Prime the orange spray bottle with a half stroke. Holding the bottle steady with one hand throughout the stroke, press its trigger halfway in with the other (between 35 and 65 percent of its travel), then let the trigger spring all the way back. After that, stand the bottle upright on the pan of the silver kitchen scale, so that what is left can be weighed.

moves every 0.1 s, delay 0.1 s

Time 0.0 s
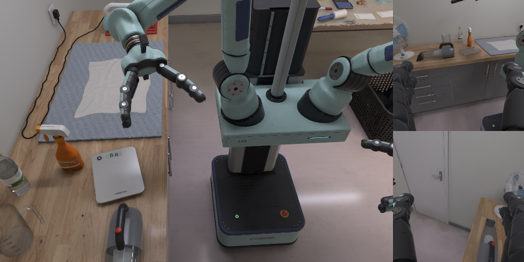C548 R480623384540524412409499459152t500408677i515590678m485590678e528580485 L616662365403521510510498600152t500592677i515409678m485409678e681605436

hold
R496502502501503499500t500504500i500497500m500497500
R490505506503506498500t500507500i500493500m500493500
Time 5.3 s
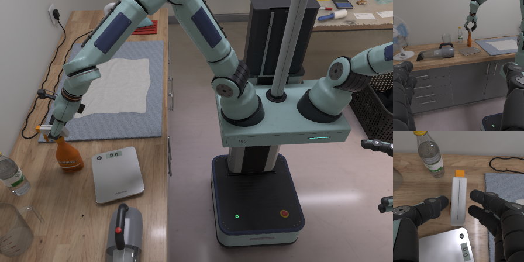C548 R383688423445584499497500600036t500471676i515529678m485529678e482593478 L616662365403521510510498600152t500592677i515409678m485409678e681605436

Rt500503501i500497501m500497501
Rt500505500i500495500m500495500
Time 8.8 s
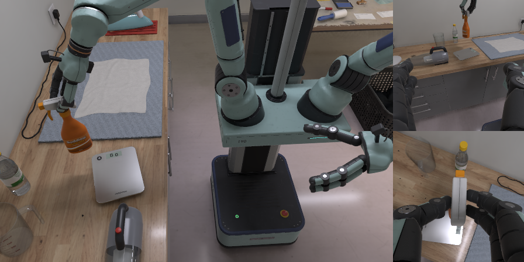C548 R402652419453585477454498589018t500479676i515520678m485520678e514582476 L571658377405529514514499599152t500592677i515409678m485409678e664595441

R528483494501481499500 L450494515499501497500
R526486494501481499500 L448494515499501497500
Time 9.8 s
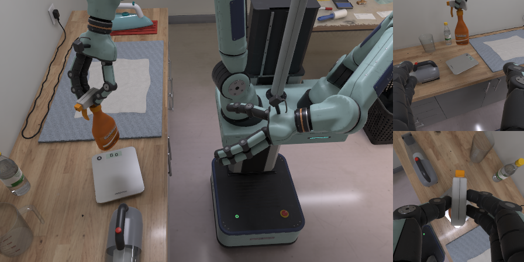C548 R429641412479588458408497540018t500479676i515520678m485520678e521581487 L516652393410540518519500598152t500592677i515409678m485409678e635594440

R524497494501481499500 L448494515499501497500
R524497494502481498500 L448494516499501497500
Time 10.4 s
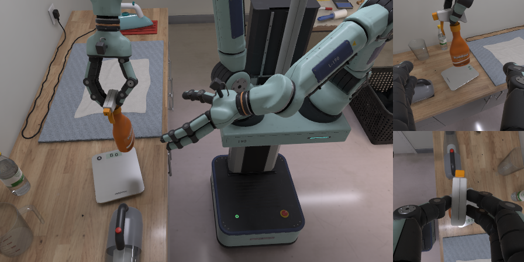C548 R445640409499589455400499501018t500479676i515520678m485520678e519581490 L484650402414546520522500597152t500592677i515409678m485409678e610599442

R514497497501490499500 L455511519500500500500e465514504
R507498498501494499500 L463512517
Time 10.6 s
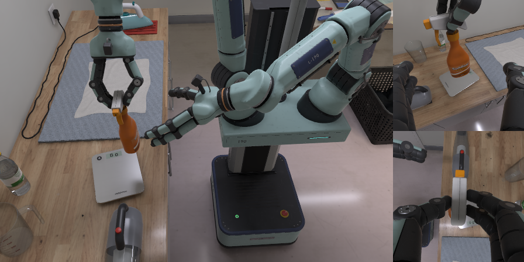C548 R448640408503590456400499491018t500479676i515520678m485520678e518581490 L473652406414547520523500597152t500592677i515409678m485409678e603602442

R503498499 L471511514
L480510510
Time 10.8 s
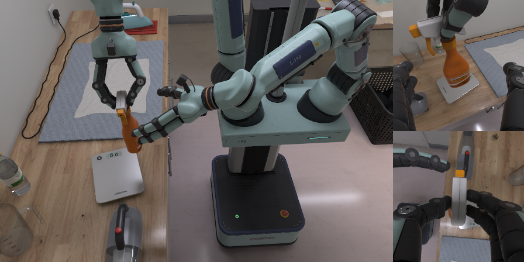C548 R449640407505590456401500488018t500479676i515520678m485520678e517581490 L466654410414547521523499597152t500592677i515409678m485409678e598604443

R501498501 L486508508
L492504505
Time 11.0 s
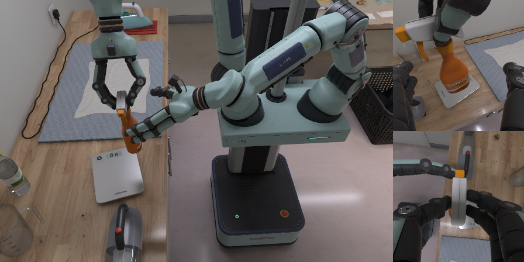C548 R449640407505590456401500488018t500479676i515520678m485520678e517581490 L461657412414547520523499597152t500592677i515409678m485409678e595606443

hold
hold
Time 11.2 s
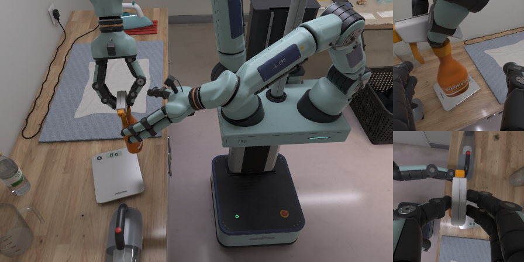C548 R449640407505590456401500488018t500479676i515520678m485520678e517581490 L460657412414547520523500597152t500592677i515409678m485409678e595606443

hold
hold
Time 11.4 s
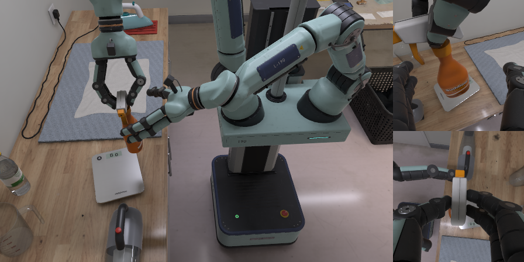C548 R449640407505590456401500488018t500479676i515520678m485520678e517581490 L460657412414547520523500597152t500592677i515409678m485409678e595606443

hold
L501499500
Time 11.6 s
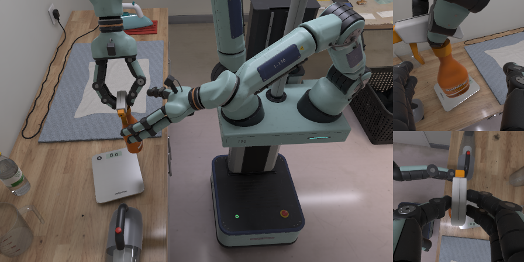C548 R449640407505590456401500488018t500479676i515520678m485520678e517581490 L460657412414547520523500597152t500592677i515409678m485409678e595606443

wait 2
L501500500
Rt500520492m500482493
hold
L500499502
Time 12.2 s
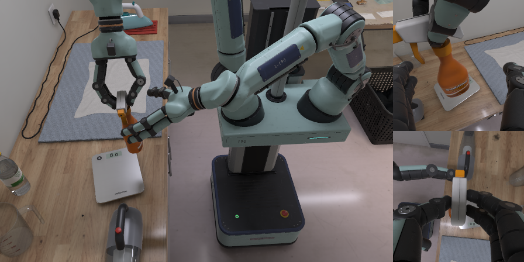C548 R449640407505590456401500488018t500479676i515520678m485520678e517581490 L461657412414547520523500597152t500592677i515409678m485409678e595606443

L500498505
L500497508
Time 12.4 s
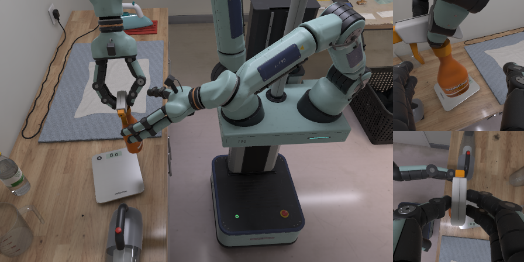C548 R449640407505590456401500488018t500479676i515520678m485520678e517581490 L460657413414547520523500597152t500592677i515409678m485409678e595606444

L500497509
R501498500499500500500 L500498509
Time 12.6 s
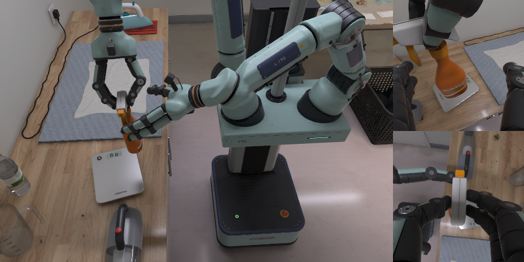C548 R449640407505590456401500488018t500479676i515520678m485520678e517581490 L460656415414547520523500597152t500592677i515409678m485409678e595605444

R500499500496500500500 L499499509
R500499500495500499500 L499500508
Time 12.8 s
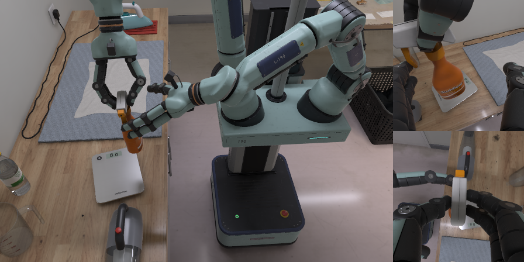C548 R449640407506588453401500488018t500479676i515520678m485520678e518581491 L460656416414547520522500598152t500592677i515407677m485409678e596604445

R501498500496500499500 L499499508
R501498500497500500500 L500499506i500504502
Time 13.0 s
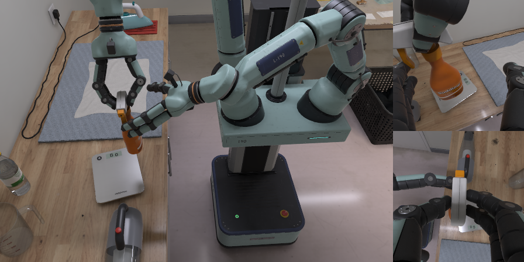C548 R449640407506587451401500488018t500479676i515520678m485520678e518581491 L460656417414547520522500598152t500592677i515404676m485409678e596604446

Li500507503
Li500509504
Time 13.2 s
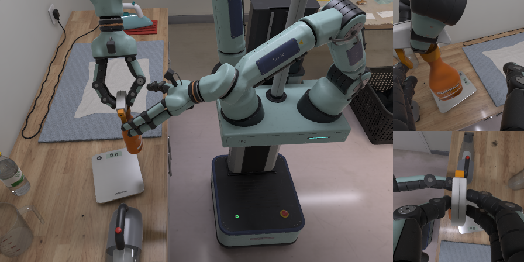C548 R449640407506587451401500488018t500479676i515520678m485520678e519581492 L460656418414547520522499598152t500592677i515403675m485409678e596604446

Li500511504
Li500512505
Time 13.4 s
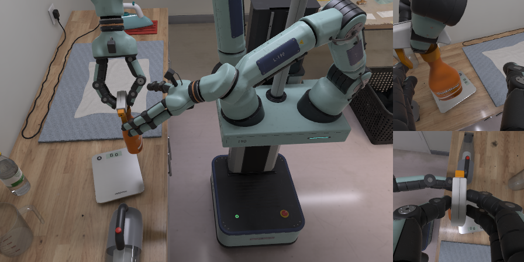C548 R449640408506587451401500488018t500479676i515520678m485520678e519581492 L460656418414547520522499598152t500592677i515404676m485409678e596604446

Li500512505
L499499505i500512505
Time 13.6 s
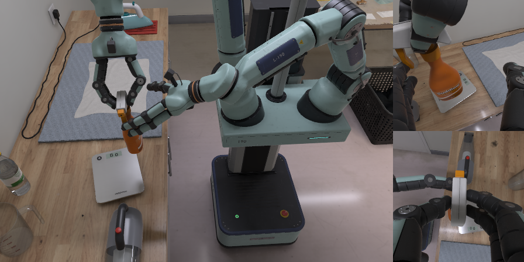C548 R449640408506587451401500488018t500479676i515520678m485520678e519581492 L460656418414547520522499598152t500592677i515406677m485409678e596604446

L499500507i500512505
L499500508499501500500i500512505
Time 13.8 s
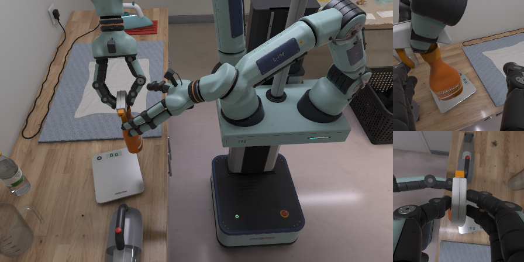C548 R449640408506587451401500488018t500479676i515520678m485520678e519581492 L460656418414547519522499598152t500592677i515406677m485409678e596603446

L500499508i500513505
hold
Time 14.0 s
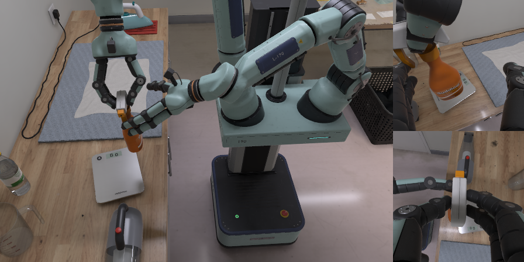C548 R449640408506587451401500488018t500479676i515520678m485520678e519581492 L460656419414547519521500598152t500592677i515407677m485409678e596603447

Li500514505
L499499504
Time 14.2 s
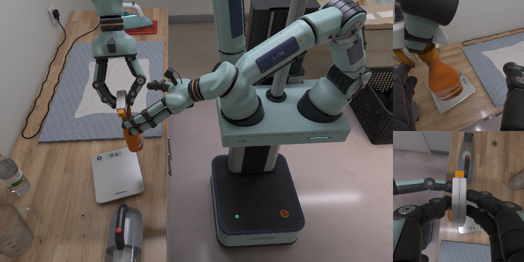C548 R449640408506587451401500488018t500479676i515520678m485520678e519581492 L460656419414547519521500598152t500592677i515407677m485409678e596603447

Li500515505
hold
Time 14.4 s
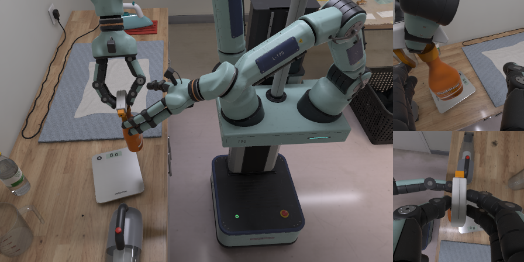C548 R449640408506587451401500488018t500479676i515520678m485520678e519581492 L460656419414547519521499598152t500592677i515408678m485409678e596603447

R502499498500500500500 L500498502
R501498498503500500500 L501498497i500514505
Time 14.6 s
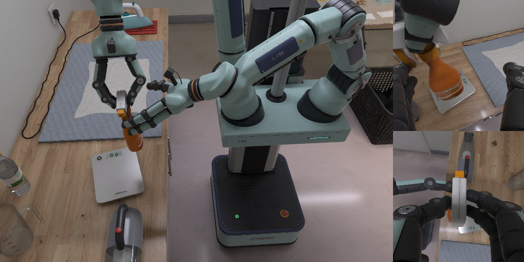C548 R449640408506587452401500488018t500479676i515520678m485520678e518581492 L460656419414547519521499598152t500592677i515409678m485409678e596603447

R501498498504500500500 L501499492
R501498498504500501500 L501499489
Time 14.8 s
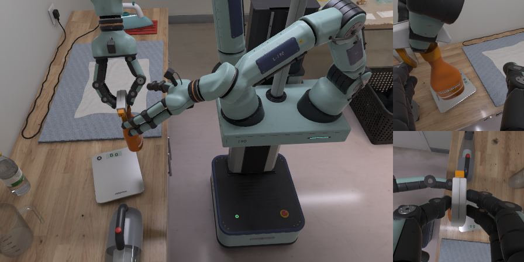C548 R449640408506589455401500488018t500479676i515520678m485520678e518581491 L460656416414547519522499598152t500592677i515413679m485409678e596604446

L503498488
R501499500501500500500 L506497486i500508502
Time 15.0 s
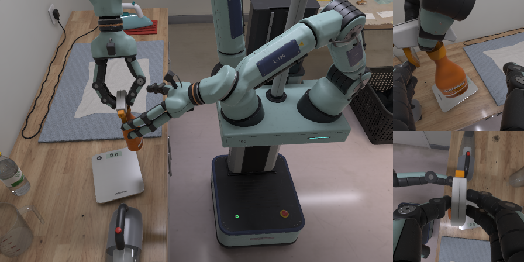C548 R449640407505590456401500488018t500479676i515520678m485520678e517581491 L461656414414547520522500597152t500592677i515419681m485409678e595605445

L514494484i500504501
L525487482i500495498
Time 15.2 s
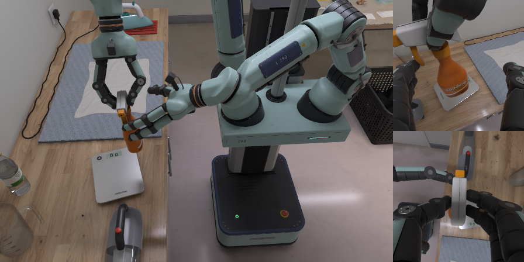C548 R449640407506590456401500488018t500479676i515520678m485520678e517581490 L464654410414547520522500597152t500592677i515421682m485409678e597605443

R499499501500502500500 L536481482i500489497
R496500502499506500500 L542477483i500489497
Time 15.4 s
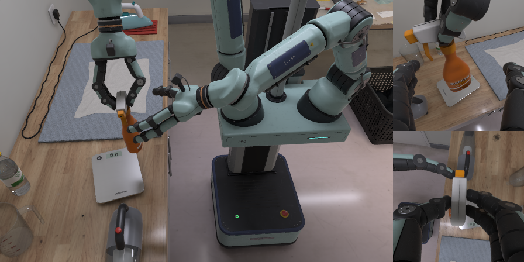C548 R449640407505590456401500488018t500479676i515520678m485520678e517581490 L470651408414547520522500597152t500592677i515417681m485409678e602602442

R491504503498510501500 L543477483
R485508503498513501500 L542478483i500497499
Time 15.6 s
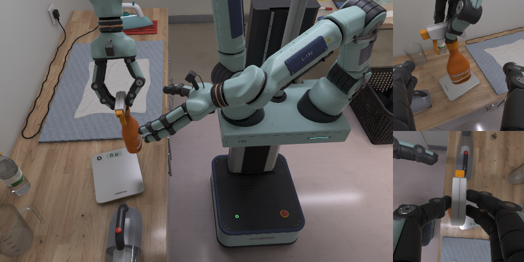C548 R447641408502589455400500495018t500479676i515520678m485520678e518581490 L479646404414547519522500598152t500592677i515411679m485409678e609599443

R482511504497516501500 L537480486i500499499
R480514504497518501500 L529484489e516492504
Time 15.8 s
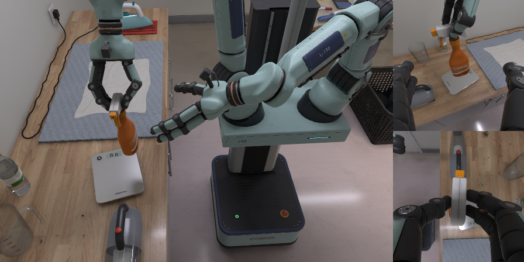C548 R443644408497588453400500506018t500479676i515520678m485520678e519581490 L487642401414547519522500598152t500592677i515410679m485409678e615596443

R480518504497519501500 L519490493
R480522504497519501500
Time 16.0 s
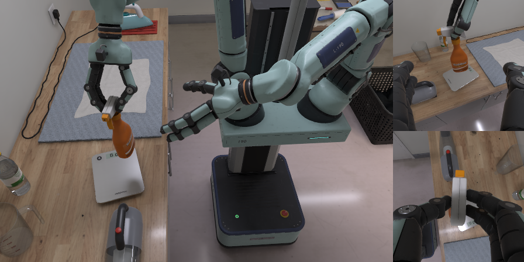C548 R438649409488587452403500523018t500479676i515520678m485520678e521581489 L492640399414547520522500597152t500592677i515410678m485409678e617595444

R480528504496519502500
R480535504496518502500 L500500500
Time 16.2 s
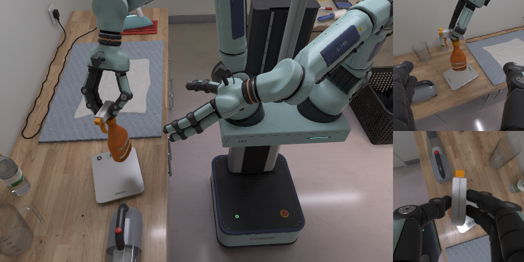C548 R433655410481585452407499536018t500479676i515520678m485520678e521581489 L492640399414547520523500597152t500592677i515410678m485409678e617595444

R483536504497516501500
R487533503498512501500
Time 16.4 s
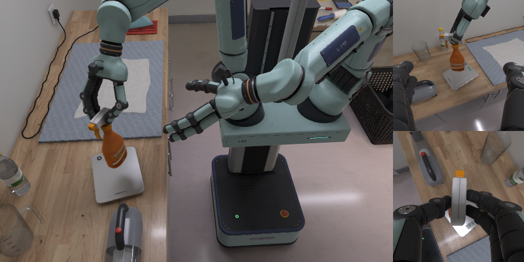C548 R429663410476584452411500546018t500479676i515520678m485520678e520581487 L492640399414547520523500597152t500592677i515410678m485409678e617595444

R493523502499508501500
R498510501
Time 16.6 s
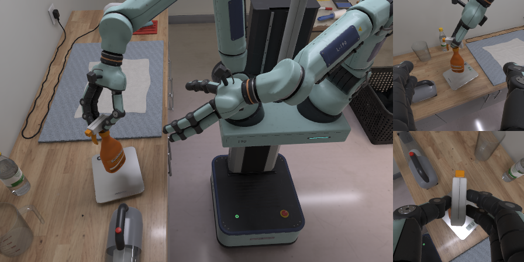C548 R428668410473584453413500550018t500479676i515520678m485520678e519581486 L491640399414547520523500597152t500592677i515410678m485409678e617595444

hold
hold
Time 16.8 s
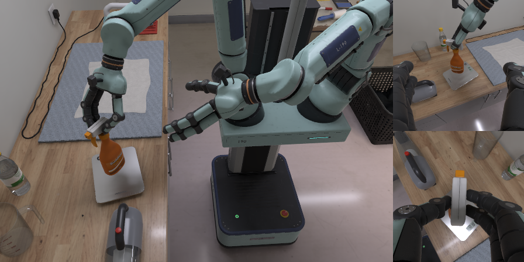C548 R428668410473584453413500550018t500479676i515520678m485520678e519581486 L492640399414547520523500597152t500592677i515410678m485409678e617595444

hold
R500509500
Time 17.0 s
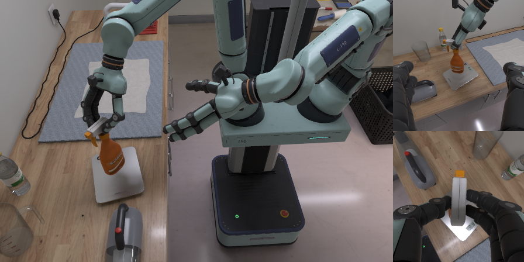C548 R428668410473584453413500550018t500479676i515520678m485520678e519581486 L492640399414547520523500597152t500592677i515410678m485409678e617595444

R501520500500500501500
R501527500
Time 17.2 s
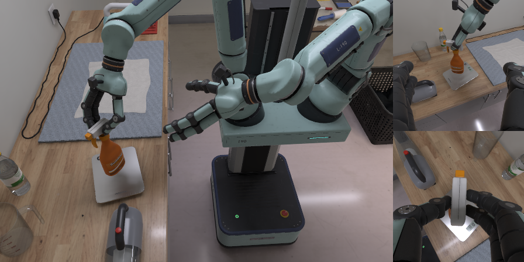C548 R428672410472584453413499550018t500479676i515520678m485520678e518581486 L492640399414547520523500597152t500592677i515410678m485409678e617595444

R501525501501500501500
R501519501
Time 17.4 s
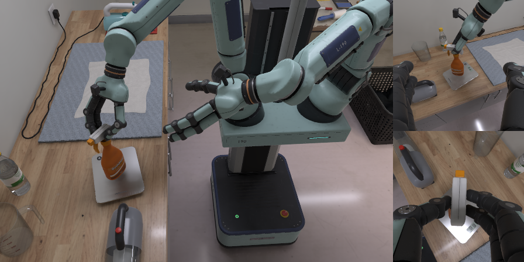C548 R428678410472584453413499550018t500479676i515520678m485520678e515581485 L491640399414547520523500597152t500592677i515410678m485409678e617595444

R501512501
R501508500500500501500
